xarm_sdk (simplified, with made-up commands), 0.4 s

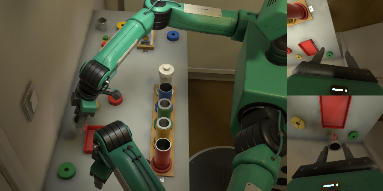R 645 196 153, 32 17 -93, -48 88 -1, 49. L 474 399 210, 17 -4 -99, 25 97 0, 71. Camera 267 815 1085, 15 -63 -76, -97 -24 1
right.set_servo_cartesian([645.1, 196.2, 153.5, -179.6, 21.0, -151.0])
right.set_gripper_position(378)
left.set_servo_cartesian([474.2, 399.1, 210.3, -180.0, 9.9, 165.4])
left.set_gripper_position(545)

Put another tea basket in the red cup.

right.set_servo_cartesian([553.2, 204.3, 196.7, -180.1, 20.9, -145.5])
right.set_gripper_position(362)
left.set_servo_cartesian([474.6, 399.3, 210.1, -180.0, 9.8, 165.4])
